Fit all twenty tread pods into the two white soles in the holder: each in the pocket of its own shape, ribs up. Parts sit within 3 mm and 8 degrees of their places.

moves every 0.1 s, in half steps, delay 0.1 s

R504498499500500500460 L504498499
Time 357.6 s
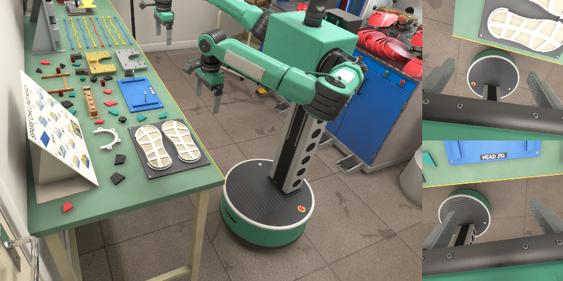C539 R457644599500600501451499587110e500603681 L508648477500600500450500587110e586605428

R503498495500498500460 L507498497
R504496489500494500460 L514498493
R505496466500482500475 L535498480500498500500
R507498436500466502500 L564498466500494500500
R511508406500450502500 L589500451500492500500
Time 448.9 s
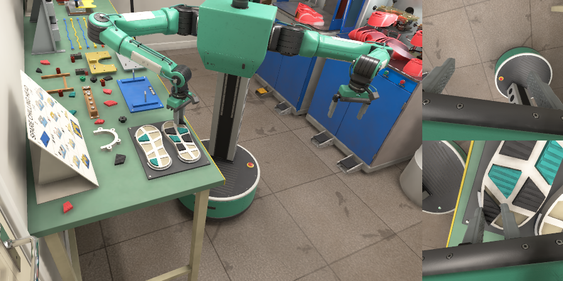C539 R482702522500600500444500417025e400621558 L647667502500600500400500497110e698631577

R500506502
R500512500
R500514500
R498512502
R497512504
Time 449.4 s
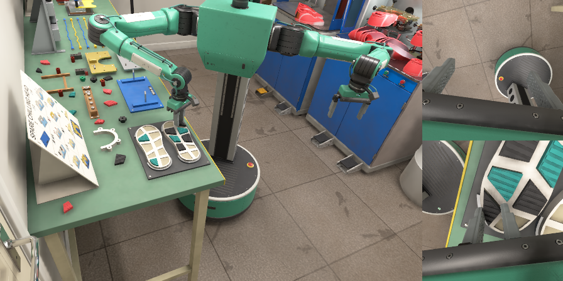C539 R482705522500600500444500417025e401622557 L647667502500600500400500497110e698631577

R499510504
R499506504
hold
hold
R498500502500500500510
R498500502500500500508
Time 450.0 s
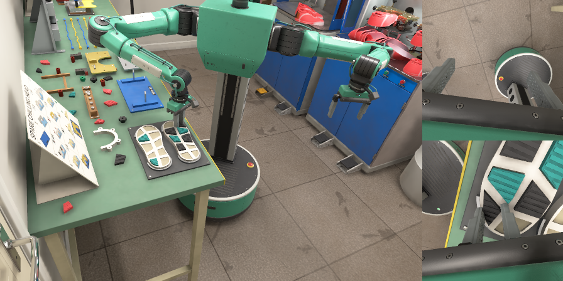C539 R482706522500600500444500417025e401624557 L647667502500600500400500497110e698631577

hold
R500498502
R500494502
R500486502
R495464503500502500500e499478504
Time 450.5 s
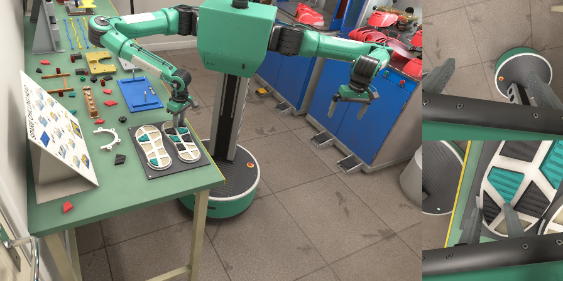C539 R482706522500600500444500417033e401623557 L647667502500600500400500497110e698631577

R491434504500506500500e491462515
R469414510500518500500e474452538
R439410518500538500500e456456569
R411424527500558500512e442468594
R391454535500572500500e439490612
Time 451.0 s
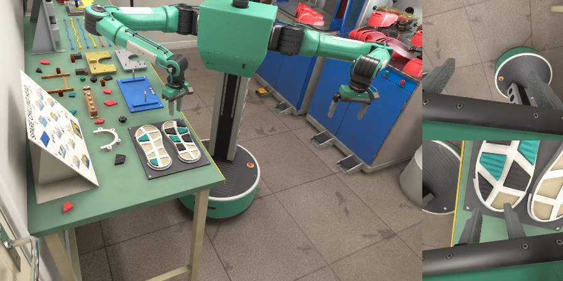C539 R476689524499600500432500427033e395614566 L647667502500600500400500497110e698631577

R382478542500578500500e440504625
R383494546500580500500e450516627
R388498551502580500500e458518630
R389500555502580500500
R392500562500580500500
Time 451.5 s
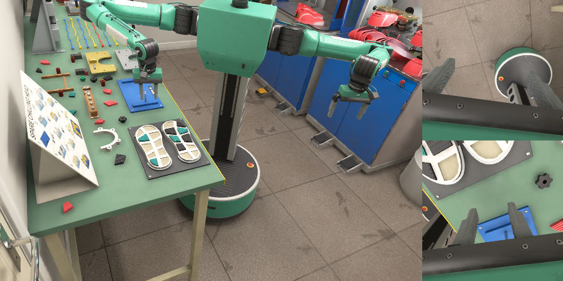C539 R446683535500600500401500489045e381615600 L647667502500600500400500497110e698631577

R397500567500580502500
R400498572502580502500
R404498573502580500500
R405502577500580500500
R408506583500580502500
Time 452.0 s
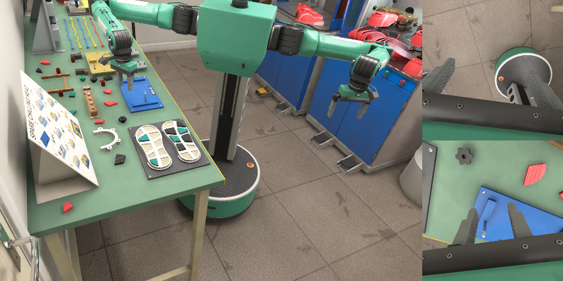C539 R419683553500600500420500560045e379624637 L647667502500600500400500497110e698631577

R413522589502580502500e539544622
R416548593502578500500e546542615
R423572589500574500500e549532600
R434584585502566502500e547522583
R452570566500550502500
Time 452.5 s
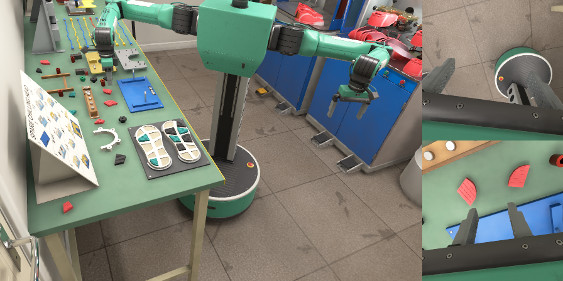C539 R396693576501600500481500598045e390635669 L647667502500600500400500497110e698631577

R471544541500530502500
R488520520500514502500
R496506507
R500500502500500500500
hold
